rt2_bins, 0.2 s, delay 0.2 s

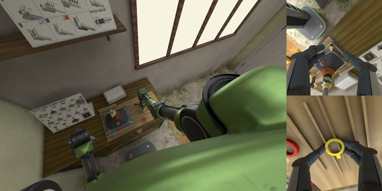R 488 -214 828, 0 0 -100, 96 -27 0, 45, tips 0 -31 145, 12 31 146, -12 31 146. L 349 270 1073, 0 0 -100, 76 65 0, 46, tips 0 31 145, 12 -31 147, -12 -31 146. Base. Camera 95 -30 1820, 47 -23 -85, -43 -90 0

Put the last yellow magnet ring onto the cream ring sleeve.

0 128 128 128 128 128 128 197 128 135 127 128 122 127 128 128 127 128 128 128 128 128 128 163 128 128 128 128 128 128 128 128 128 128 128 128
